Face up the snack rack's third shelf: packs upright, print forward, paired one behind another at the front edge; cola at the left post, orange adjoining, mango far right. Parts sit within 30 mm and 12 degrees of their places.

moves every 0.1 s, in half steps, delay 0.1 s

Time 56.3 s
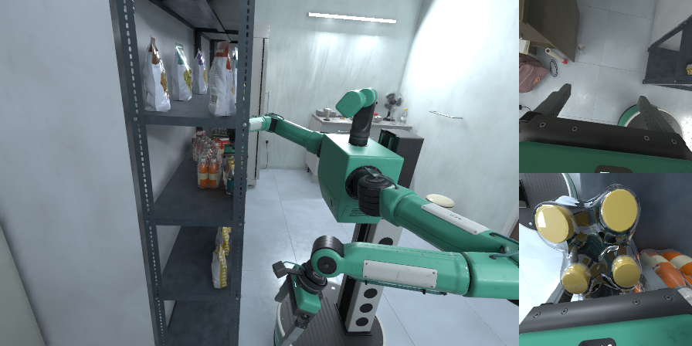C523 R481627546501600500402500480090e525579628 L524649362461592499496500600110e636587341

R471484400500510500500e441486411
R453484411500512500500e447490410
R431484434500510502500e456494417
R412482453500510502500e463496421
R408482478500508502500e471498434
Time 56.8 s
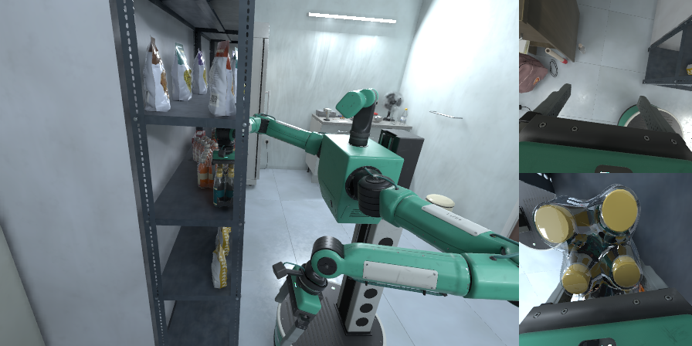C523 R469627520500600500400500491090e510577604 L524650362461592499496500600110e636587342

R413484492500506500500e480498445
R435490502500506500500e486502460
R460496505e491502473
R483502505e495506487
R497516505500500502520e497508494
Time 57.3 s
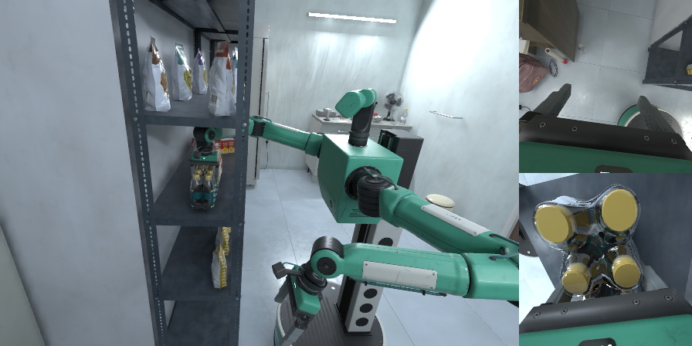C523 R449629516501600500400501497090e504578592 L524650362462592499496500600110e636587342

R503510506e500504500
R503502506500500500500
hold
hold
hold
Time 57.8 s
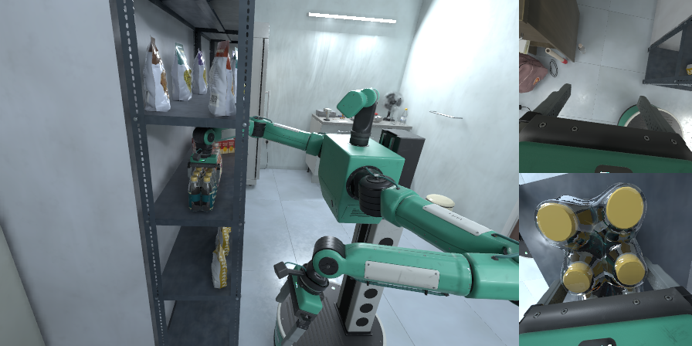C523 R448631517500600500400500497110e504579591 L525649362461592499496500600110e636587341

hold
hold
hold
hold
R503498506
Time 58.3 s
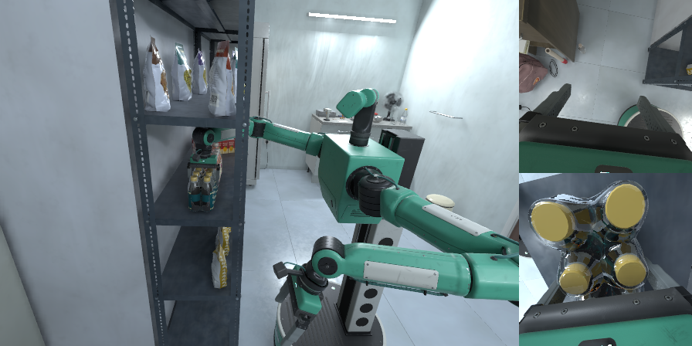C523 R448632517500600500400500497110e504579591 L524650362461592499496500600110e636587341

hold
hold
hold
R502484502
R502468502498500502500
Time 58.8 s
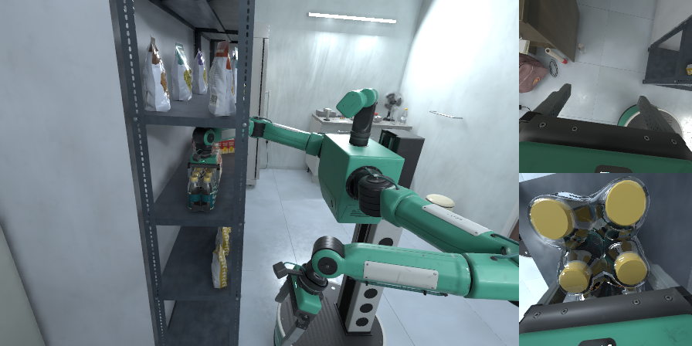C523 R448631517500600500400500497110e504579592 L524649362461592499496500600110e636587341

R500460502492500510500
R498460500483498517500
R498468502478498522500
R501476506474500525500
R504478511475500527500e528508564
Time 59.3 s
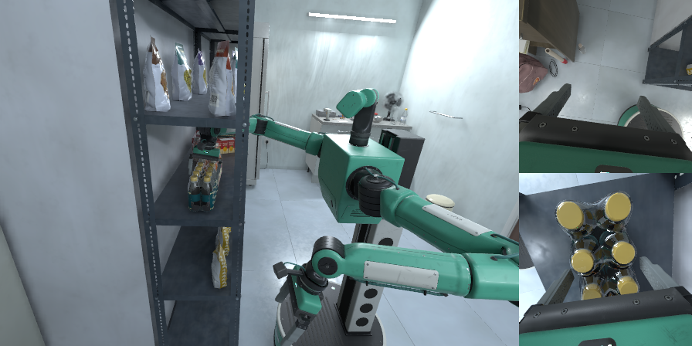C523 R448622517486598487401486497110e507577599 L524649362461592499496500600110e636587341

R507476517475502527500
R515474526474504525500
R523474536474506525500
R534474551474510523500
R547474565475512519500
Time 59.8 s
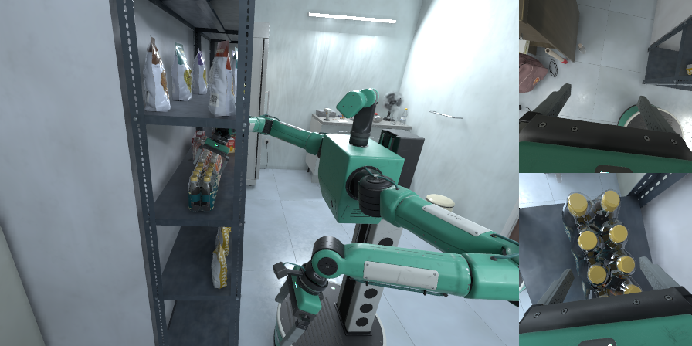C523 R451616524461586466408461507110e518581619 L524649362461592499496500600110e636587341

R555476575478514514500
R558480581483516509500e589510583
R560484582486518503500
R562486582487518498500
R562490584491518496500
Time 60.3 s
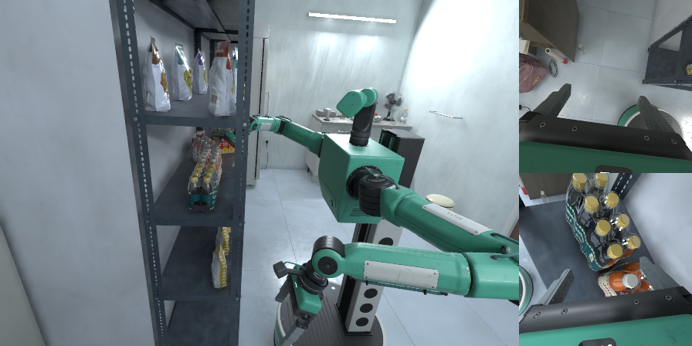C523 R467611545447575460415456528110e541586643 L524649362461592499496500600110e636587341

R565492586493518493500
R566494583493518493500
R568496583494520491500
R568496583494520491500
R566496583496520489500
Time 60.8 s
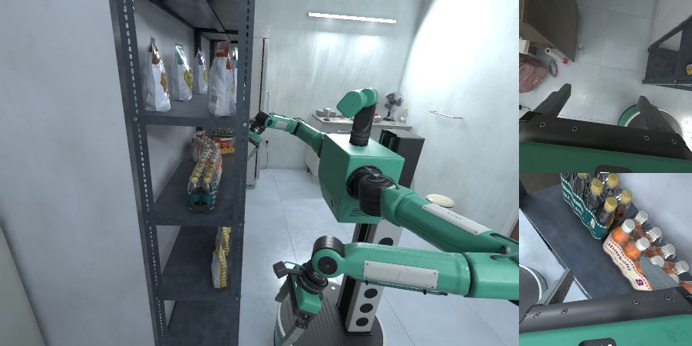C523 R485609567445575464420463547110e569590657 L524649362461592499496500600110e635587341

R568498583496520489500
R570500581496522489500
R572502582496522489500
R574500580496522489500e605526497
R574500580496524489500e601530493
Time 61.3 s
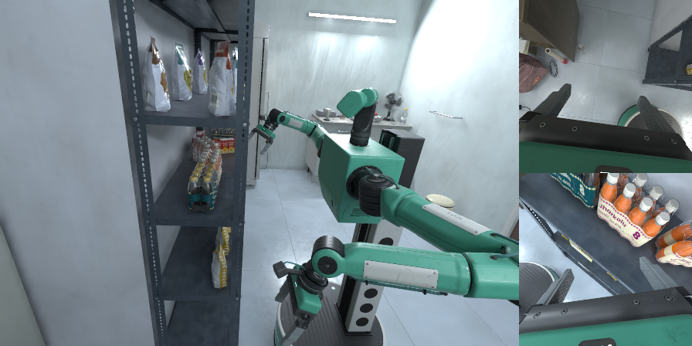C523 R504609590446579472428473564110e599594661 L524649362461592499496500600110e635587341

R573502576496524491500e597530486
R568502569496522491500
R558502558497518493500
R533502533499510496500
R512500512500504498500
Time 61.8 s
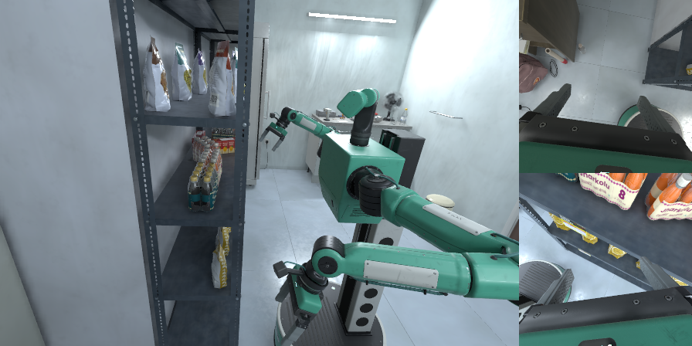C523 R521610608447582479440481578110e625601657 L524649362461592499496500600110e635587341

hold
hold
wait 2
R502498498
hold
hold
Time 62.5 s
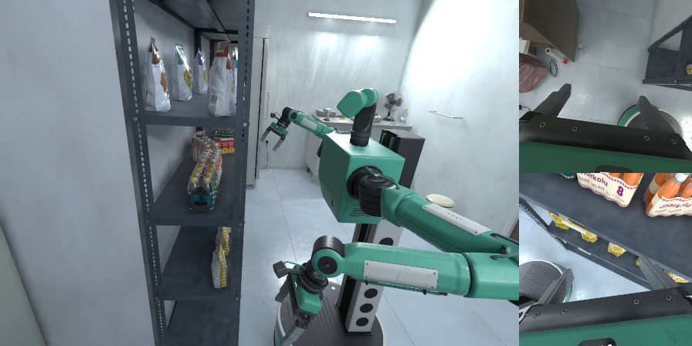C523 R521610608448583479440482578110e626602657 L524649362461592499496500600110e635587341

hold
B500498500
B501490500
B503479500
B505468501
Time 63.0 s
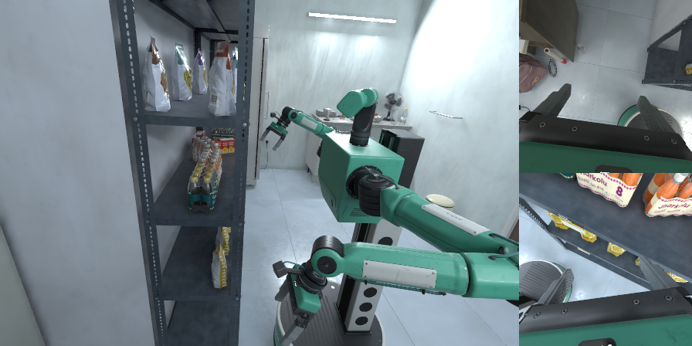C523 R521609609447583480440481578110e626602658 L524650364461592499496499600110e635587343

B507458501
B508450500
B508443500
B509438501
B509436501
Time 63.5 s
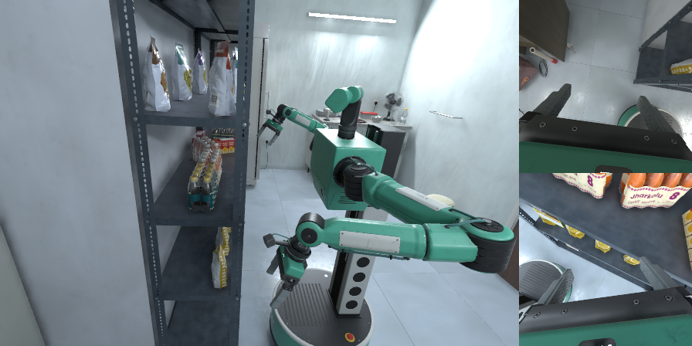C523 R515610636448583479440482578110e621602682 L519649391461592499496500600110e630587367

B509436500
B509437500
B510439501
B509445501
B507451500
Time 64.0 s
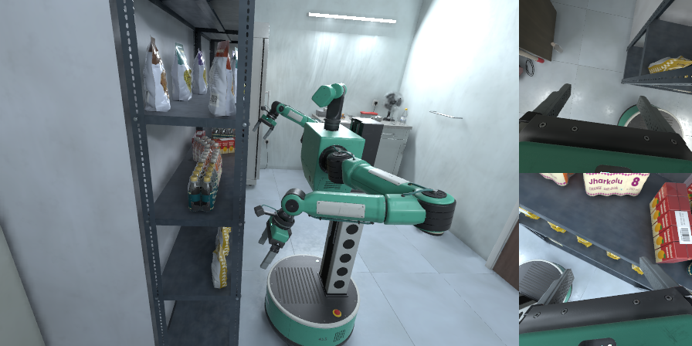C523 R508610671448583479440482578110e614602717 L513649425461592498496500600110e624587401

B505460500
B504469501
B503480501
B502491500
hold
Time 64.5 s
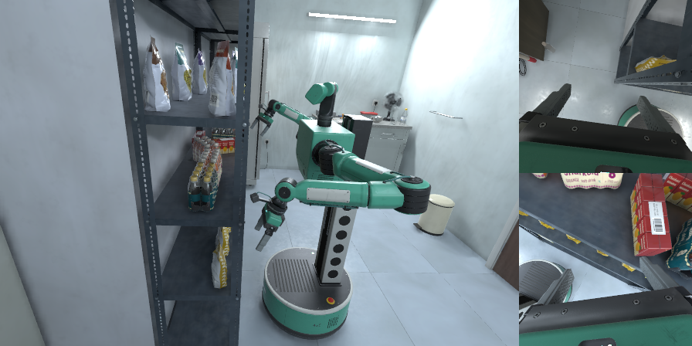C523 R505610688448583479440482578110e610602737 L510649443461592498496500600110e621587421

hold
hold
hold
hold
hold
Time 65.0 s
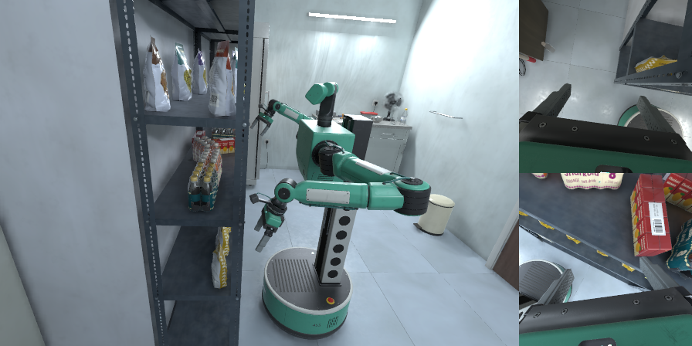C523 R505610688448583479440482578110e609602737 L509649442461592498496500600110e620587422

hold
R482498526500506498500
R461498554501514494500
R450500572501518494500
R446500581500520498500
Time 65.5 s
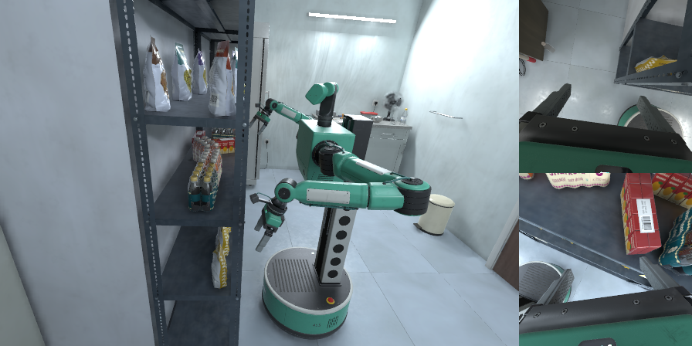C523 R499610695449584483445483582110e607600738 L509649442461592498496500600110e620587422

R445500588502522502500e472492505
R447500587502524502500e475496507
R449498587503524504500e472494505
R449498589503524504500e472492505
R447496589505524503500e464492505
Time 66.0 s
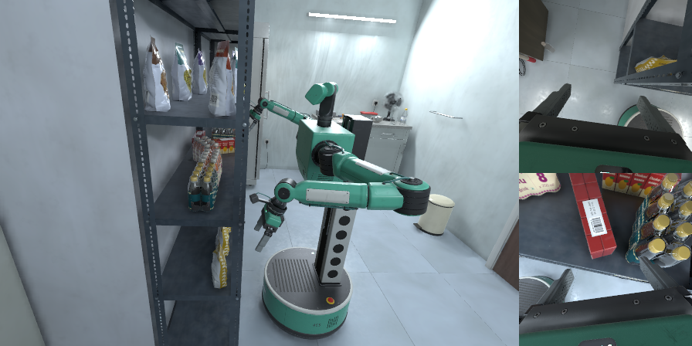C523 R484610719446584495463482591110e599598740 L509649442461592498496500600110e620587422

R449494587504524501500e458492506
R454492578504522501500
R461492564504518499500
R480492536502510500500
R496496511
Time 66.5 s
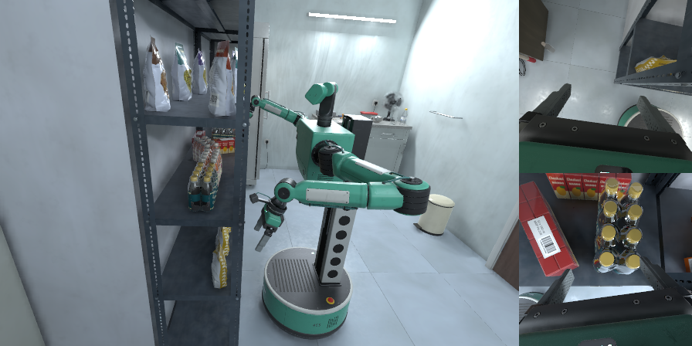C523 R471609740447584507481480596110e588595741 L509649442461592498496500600110e620587422

R502496502
hold
R498500502500502500500
R482520514495506495500
R464538527490508488500
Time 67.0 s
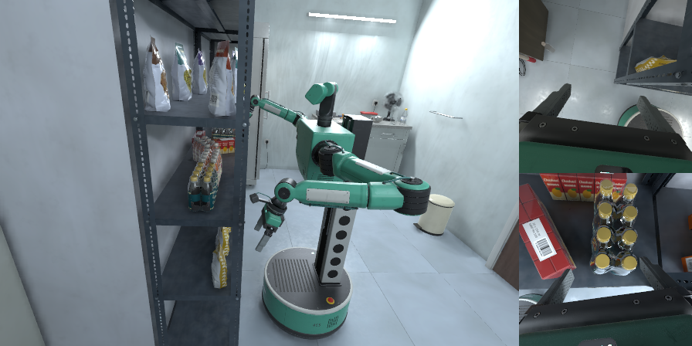C523 R470610741447584508482480596110e587595741 L509649442461592498496500600110e620587422

R442544527486510482500
R426538520485514476500
R426526508489514472500
R435518498492514469500
R453514499494514469500
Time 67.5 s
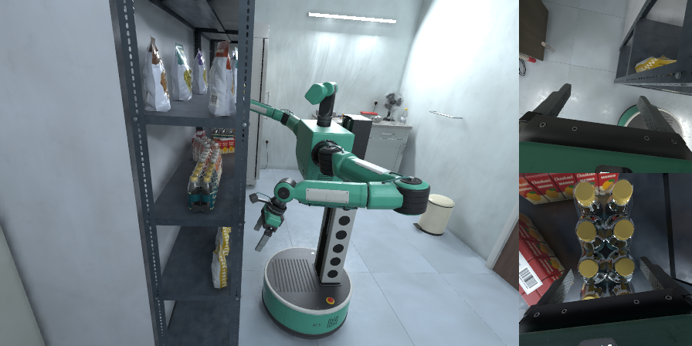C523 R453620746467594502491495599110e564592740 L509649442461592498496500600110e620587422

R474514503496514470500e415484471
R493514503498514470500
R502514502500512469500
R504522497500506478500
R504528497500502488500
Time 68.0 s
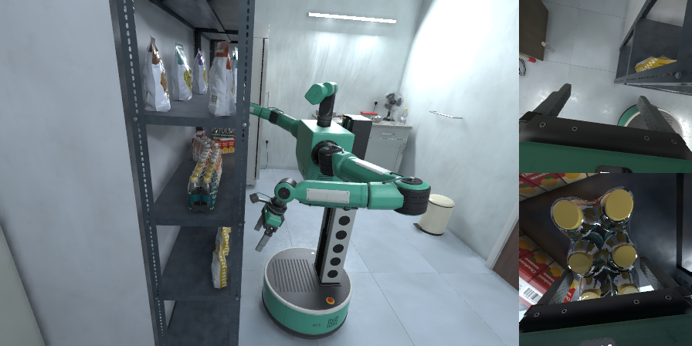C523 R447625747496600501502499600110e541589732 L509649442461592498496500600110e621587422

R504528499499500494500
R504522499
R502512500
hold
hold
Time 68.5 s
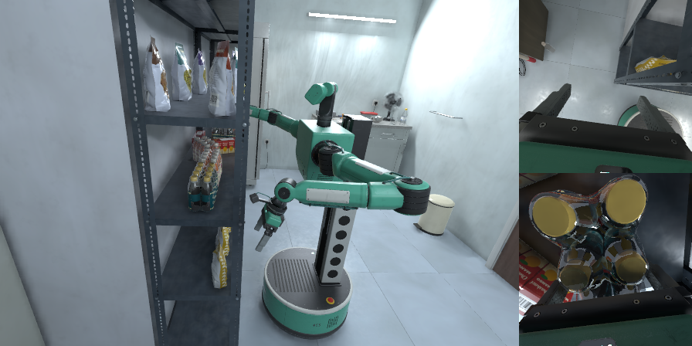C523 R448631747500600500502500600110e539591731 L509649442461592498496500600110e621587422

R502498500500500500468
hold
hold
hold
R503496495500500502490
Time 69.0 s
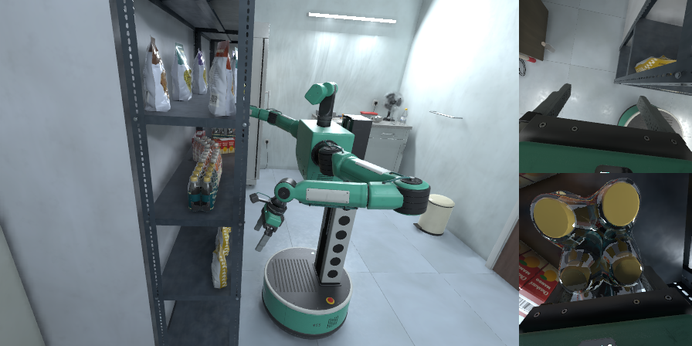C523 R448631747500600500502500600090e538591731 L509649442461592498496500600110e621587422

R503488495500500502490
R502480498500500500490
R502472498
R503466495
hold
